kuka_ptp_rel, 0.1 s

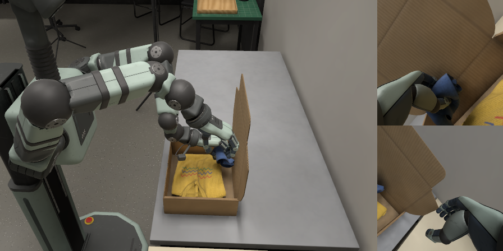R joints 154 24 42 97 51 -20 -21, 549 -174 1128, 0 0 -100, 100 1 0, 40, tips 12 13 104, 18 65 105, 3 66 105, -10 66 102. L joints 111 1 42 105 57 59 19, 583 61 881, 54 0 -84, -84 -1 -54, 12, tips 13 -27 104, 18 -51 105, 4 -51 105, -10 -52 103. Torso joints 691. Base. Camera 505 -791 1702, -4 78 -63, 100 5 0

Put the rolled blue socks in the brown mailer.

R: GRIP(39.7)
L: PTP_REL {A1 -0.75, A2 -0.38, A3 -0.43, A4 -0.77, A5 -0.60, A6 0.27, A7 -0.26}
L: GRIP(0.0)
